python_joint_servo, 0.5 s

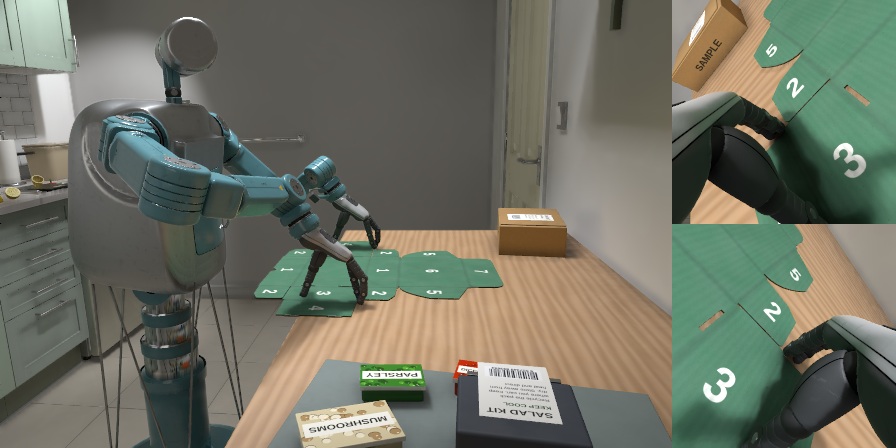R joints 81 55 -94 124 38 -78 78, 466 -230 868, -8 -10 -99, 100 -5 -7, 96, tips 15 -12 123, 21 104 125, 4 106 125. L joints 41 33 -42 118 22 -97 44, 484 186 868, -7 11 -99, -100 4 8, 96, tips 15 12 123, 21 -104 125, 4 -106 125. Torso joints 284. Base. Camera 585 -1217 1230, -10 97 -21, 99 10 -4
right.servo_j([1.420, 0.953, -1.639, 2.158, 0.663, -1.365, 1.360])
right.gripper.move(0.096)
right.move_thumb(0.015, -0.012, 0.123)
right.move_index(0.021, 0.104, 0.125)
right.move_middle(0.004, 0.106, 0.125)
left.servo_j([0.718, 0.581, -0.742, 2.066, 0.380, -1.687, 0.761])
left.gripper.move(0.096)
left.move_thumb(0.015, 0.012, 0.123)
left.move_index(0.021, -0.104, 0.125)
left.move_middle(0.004, -0.106, 0.125)
torso.move(0.284)
base.move(0.000, 0.000, 0.000)

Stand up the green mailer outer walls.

right.servo_j([1.255, 0.941, -1.465, 2.130, 0.649, -1.408, 1.269])
right.move_index(0.022, 0.106, 0.124)
right.move_middle(0.004, 0.104, 0.126)
left.servo_j([0.675, 0.542, -0.697, 2.040, 0.353, -1.694, 0.710])
left.move_index(0.022, -0.108, 0.124)
left.move_middle(0.005, -0.104, 0.125)
torso.move(0.303)
